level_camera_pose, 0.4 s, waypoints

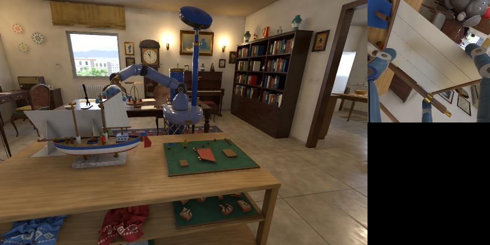R -368 192 877, 21 47 -86, 4 -88 -48, 123, tips 0 -65 150, 64 32 149, -64 32 149. Base. Camera 507, 1 31 95, 100 -2 0
R408548469521547414504412452123t500500500i500500500m500500500 B500500500

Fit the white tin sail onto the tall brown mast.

R408551469521547414503412452108i487498502m514497502
